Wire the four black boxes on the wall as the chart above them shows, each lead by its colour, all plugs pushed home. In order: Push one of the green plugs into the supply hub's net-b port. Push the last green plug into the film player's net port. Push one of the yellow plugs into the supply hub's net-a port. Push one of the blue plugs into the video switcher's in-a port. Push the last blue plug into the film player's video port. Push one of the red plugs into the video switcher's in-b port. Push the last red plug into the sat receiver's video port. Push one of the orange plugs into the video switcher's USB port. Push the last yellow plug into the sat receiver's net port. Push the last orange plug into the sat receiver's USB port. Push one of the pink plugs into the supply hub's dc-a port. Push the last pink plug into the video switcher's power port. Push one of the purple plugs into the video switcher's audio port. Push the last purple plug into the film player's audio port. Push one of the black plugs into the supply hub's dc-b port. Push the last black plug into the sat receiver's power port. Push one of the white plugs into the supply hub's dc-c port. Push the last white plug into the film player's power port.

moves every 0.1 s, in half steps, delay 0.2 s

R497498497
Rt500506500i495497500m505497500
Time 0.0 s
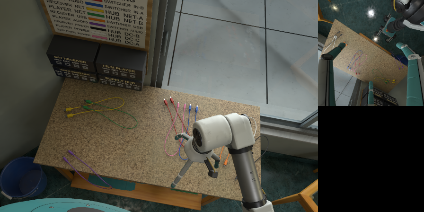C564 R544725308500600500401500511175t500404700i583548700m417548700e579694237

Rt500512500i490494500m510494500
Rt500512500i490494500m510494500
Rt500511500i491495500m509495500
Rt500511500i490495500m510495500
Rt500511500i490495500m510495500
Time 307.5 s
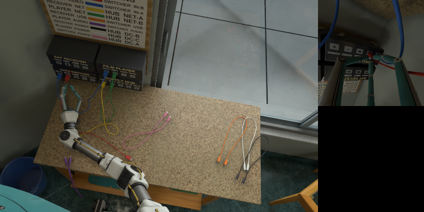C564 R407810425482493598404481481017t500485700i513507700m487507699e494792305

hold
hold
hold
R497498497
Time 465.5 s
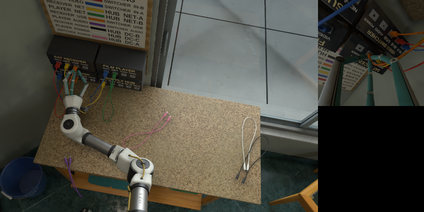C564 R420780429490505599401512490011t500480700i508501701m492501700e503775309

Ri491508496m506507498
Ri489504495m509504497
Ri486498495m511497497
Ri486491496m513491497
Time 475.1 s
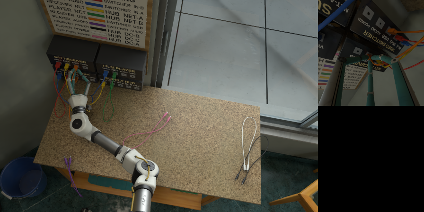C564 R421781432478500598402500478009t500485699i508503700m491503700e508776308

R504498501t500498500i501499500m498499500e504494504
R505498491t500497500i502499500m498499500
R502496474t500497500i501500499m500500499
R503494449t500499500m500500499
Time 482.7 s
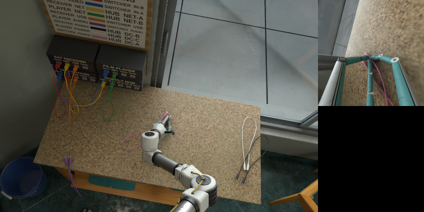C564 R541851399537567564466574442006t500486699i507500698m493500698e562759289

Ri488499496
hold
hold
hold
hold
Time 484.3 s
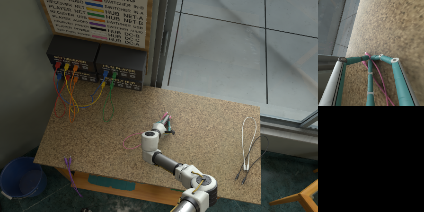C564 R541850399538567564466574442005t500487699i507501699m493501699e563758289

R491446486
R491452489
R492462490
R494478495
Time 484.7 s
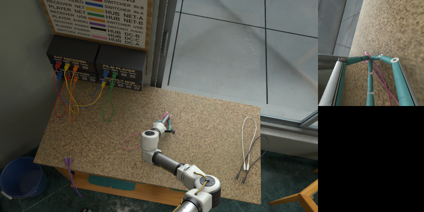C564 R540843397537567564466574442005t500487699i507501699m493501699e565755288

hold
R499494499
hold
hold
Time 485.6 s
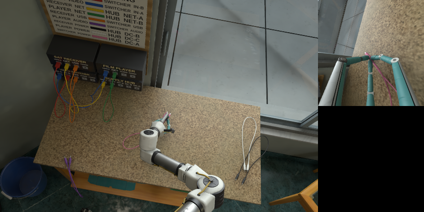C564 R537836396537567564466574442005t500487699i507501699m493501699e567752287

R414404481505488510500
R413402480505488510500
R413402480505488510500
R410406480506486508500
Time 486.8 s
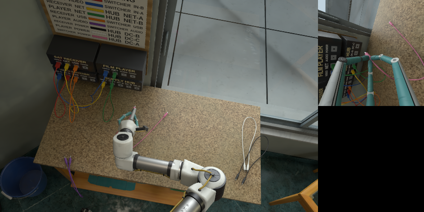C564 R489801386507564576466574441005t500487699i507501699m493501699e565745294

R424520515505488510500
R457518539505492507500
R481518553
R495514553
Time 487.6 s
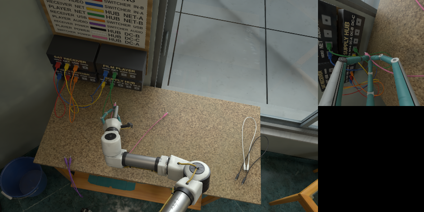C564 R468807394493560580467574441005t500487699i507501699m493501699e555752301

hold
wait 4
R500496503
R502496510
R505496521
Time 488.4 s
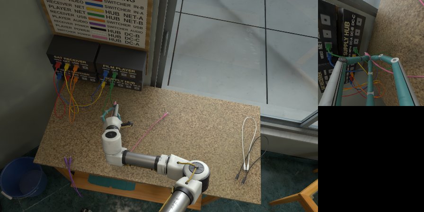C564 R468808396493560580467574441005t500487699i507501699m493501699e554752301

R506496529
R507494536497502500500
R509494538
R510494539
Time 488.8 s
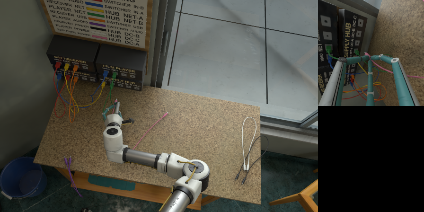C564 R469807400493560580467574441005t500487699i507501699m493501699e554751301

R509494541
R509494541
R509494541
R509494538499500501500
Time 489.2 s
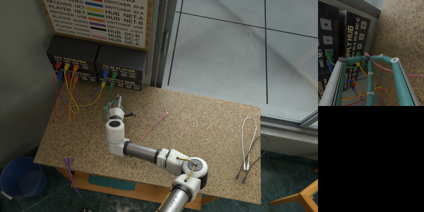C564 R471807407493561579466573441005t500487699i507501699m493501699e553749303

R507494534
R507494528
R504496520499502499500
R501496511
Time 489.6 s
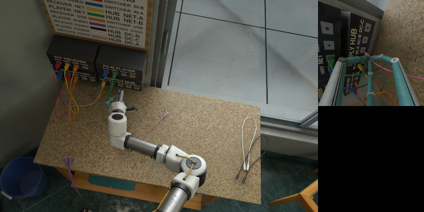C564 R473807414493562578465572440005t500487699i507501699m493501699e551748305

hold
hold
hold
hold
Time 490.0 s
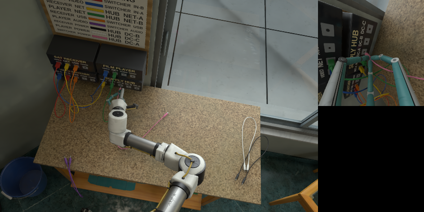C564 R473806416494562578465572440005t500487699i507501699m493501699e550747306

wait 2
R499498501500498500500
R499498504499498501500
R498498509497496500500
R498498511496496502500
R496500510
R496502510497498500500
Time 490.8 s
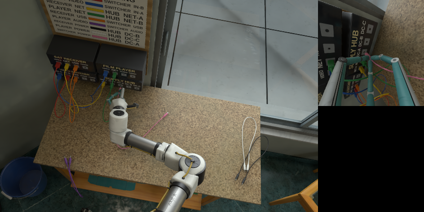C564 R474807417493563578466571439005t500487699i507501699m493501699e550747306

R496502507
R495500506
R496500504
R497498503
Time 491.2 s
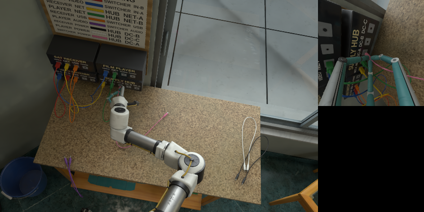C564 R473807419491564576467570437005t500487699i507501699m493501699e549746307

R499498504
hold
hold
hold
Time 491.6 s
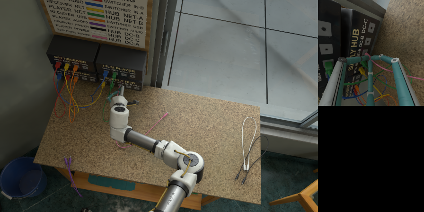C564 R473808420491564576467570437005t500487699i507502699m493502699e548746308

hold
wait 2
R499498501503500500500
R499498501508502500500
R499500501515506498500
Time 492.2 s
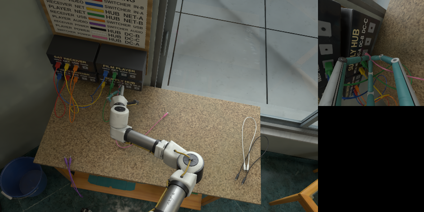C564 R473808420491564576467570437006t500487699i507502699m493503699e548746308

R497502500524510495500e491536492
R497502500531512493500
R496502502536514493500
R497502503536516493500
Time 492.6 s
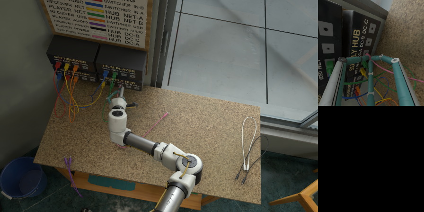C564 R473808421495557582466576445006t500487699i507503699m493504699e547750307

R499504504536516493500
R499502504532512494500
R499502504527510494500
R500500506520506496500
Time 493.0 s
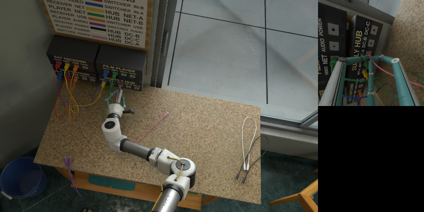C564 R473807421504539592465587465006t500487699i507504699m493504699e543759305

hold
hold
R503496506503502500500
hold
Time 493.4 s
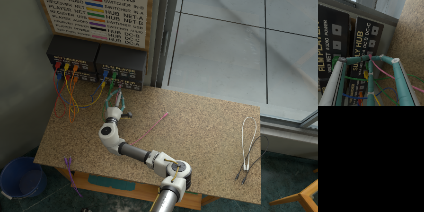C564 R473807421508530595466590475006t500487699i507504698m493504699e540764304

hold
R502494507
R503494508
R503494511
R505492515
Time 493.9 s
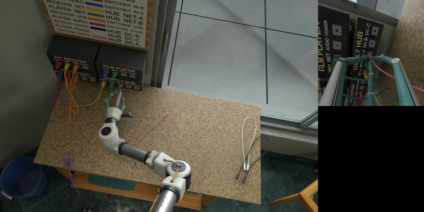C564 R473807421508529595465590475006t500487699i507504698m493504699e540765304

R508492518501502499500
R508492521
R510492522
hold
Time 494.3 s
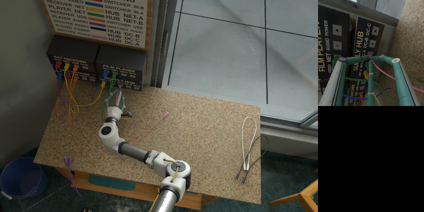C564 R473807422508530595466590475007t500487699i506505698m492504699e540764304

R506492517503502500500
R506494517
hold
hold
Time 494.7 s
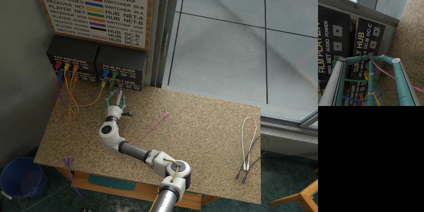C564 R474807423508529595466590475008t500487699i507505698m493505699e540764305

R505494513t500498500i507502502m493502501
R505494510i508503502m492503501
R503494503i508503502m492503501
R495496485i504502500m495502500
R493488466i499500500m500501500
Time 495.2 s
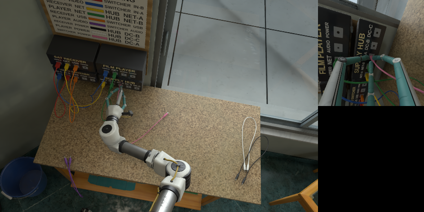C564 R475806424509529595465591476015t500485699i512507700m488506699e539764305

R492482455m502499500
R494470438i498499500m503499500e530492484
R493460421e536490481
R493450407e539490478
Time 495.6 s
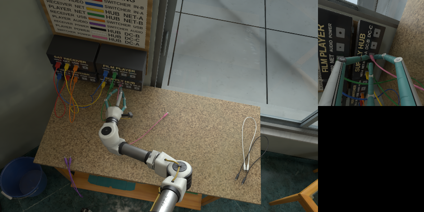C564 R474805420509529595465591476019t500485699i514508700m485508700e541764304

R495450401499502499500e537494477
R509460410496506499500e534494477
R526474427491510498500
R556496451483518498500
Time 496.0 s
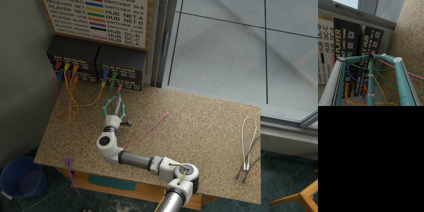C564 R474798405509529595465591476017t500485699i513508700m487507700e548763300

R579516472476524497500
R597532488471530496500
R605542495470530494500
R603554499470530494500
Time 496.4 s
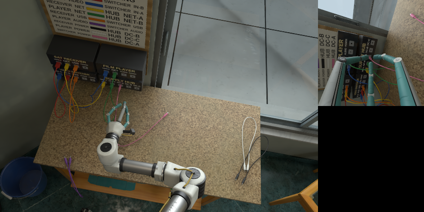C564 R483797395518537591464589471017t500485699i513508700m487507700e553761297

R600562499471530496500e514492494
R596574501471528496500
R592578503473526497500
R588582502473526497500
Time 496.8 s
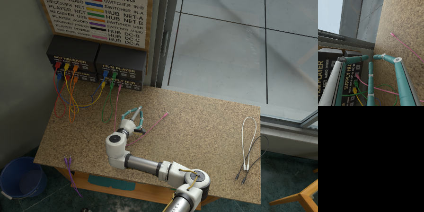C564 R503807394535551578461584462017t500485699i513508700m487507700e556760294

R584582500476524497500
R569582501479520497500
R554578500483516498500
R534564498490510499500
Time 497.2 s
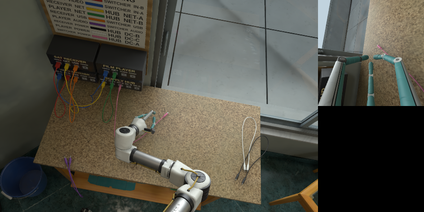C564 R520822394547562563456578456017t500485699i513508700m487507700e556761294

R517544499496506499500
R506524497
R499510499
hold
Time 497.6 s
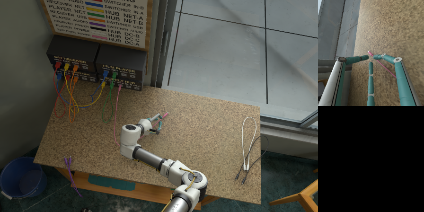C564 R528835394552566554454575453017t500485699i513508700m487507700e554764294

hold
R499496499
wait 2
R502500504
R506506511
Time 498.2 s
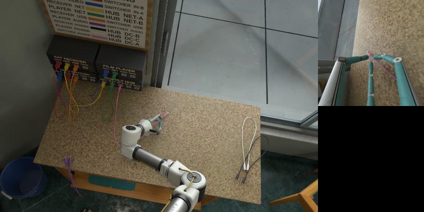C564 R528837394552566554454575453017t500485699i513508700m487507700e553765294

R511514521499500501500
R515520528
R519524533499498501500
R519528536
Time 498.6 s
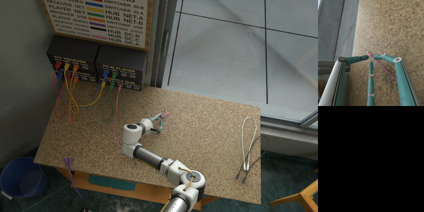C564 R530838396552566554453575453017t500485699i513508700m487507700e553765294

R520528534
R517526532499498499500
R512524522
R508522515
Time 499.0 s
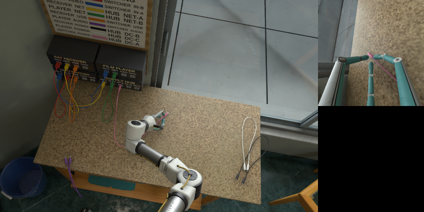C564 R533844403552567553453574452017t500485699i513508700m487507700e550766296

R505520507
R504518504
R501514501
R500510500
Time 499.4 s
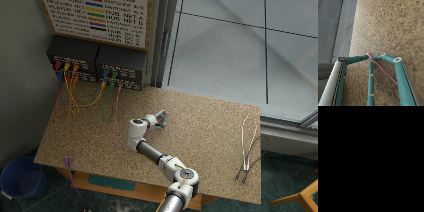C564 R535848406552567553454574451017t500485699i513508700m487507700e547768297

R499504499
hold
hold
Rt500502500i481492494m518491495
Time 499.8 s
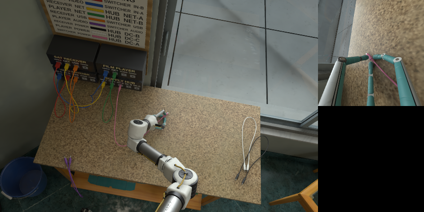C564 R535850406551567554454574451016t500485699i513506700m488506699e546768297

hold
hold
Ri488498496m512499496
Ri488500497
hold
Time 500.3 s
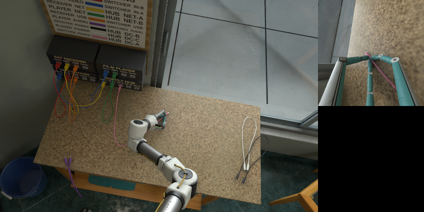C564 R536851406551567553454574451005t500487700i507501698m493500698e546769297

Ri488499496
hold
hold
R499492499
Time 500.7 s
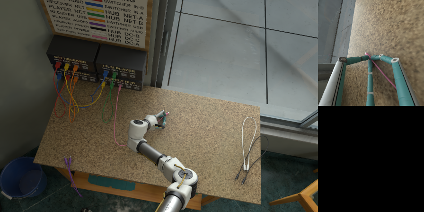C564 R536850406551567553454574451005t500487700i507502699m493501699e546769297

R497488497
R496476496e510484501
R493464493
R490450491
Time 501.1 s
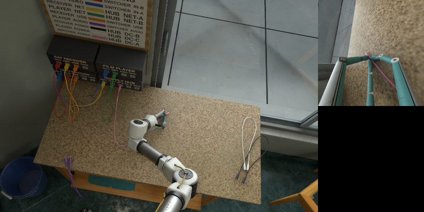C564 R536850406551567553454574451005t500487700i507501698m493501699e546768297

R488448489
R491452489
R491462492
R494476495
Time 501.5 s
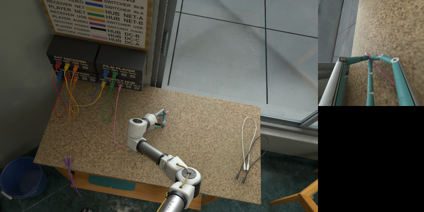C564 R534843405551567554454574451005t500487700i507501698m493501699e549765297

hold
hold
R499496499
hold
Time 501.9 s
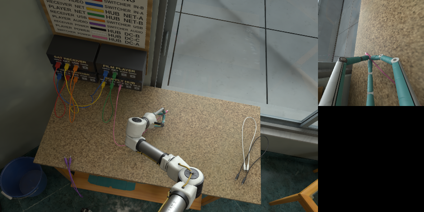C564 R533838404551567553454574451005t500487700i507501698m493501699e551763297

R494494497
R483488495502498504500
R466480493503494506500
R440468489508490510500
R417458484508486512500
R401450481511484515500
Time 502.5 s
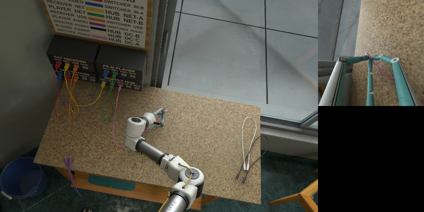C564 R531837404550568554453574451005t500487700i507501698m493501699e551763297

R396444481512482516500
R391444480512482516500e506494500
R391444480511482518500
R390444481511482518500
